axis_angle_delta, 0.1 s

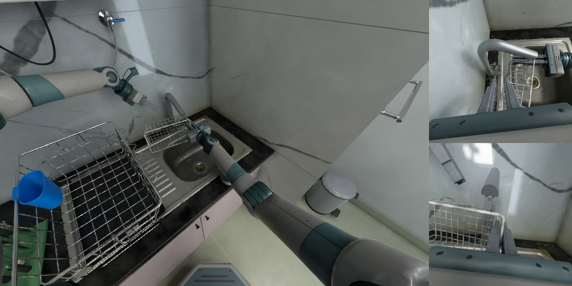R 862 171 971, 80 60 0, 60 -80 0, 5. L 821 304 1075, 43 -38 -81, -66 -75 0, 18. Base. Head 0 46. Camera 138 3 1531, 69 0 -72, 0 -100 0

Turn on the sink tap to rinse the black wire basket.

right position: 0.2 0.4 0.1; rotation: 0.88 0.47 -0.12 0.4; gripper: 0.0
left position: 0.0 0.0 0.0
base: 0.0 0.0 0.0
head: -0.1 0.0
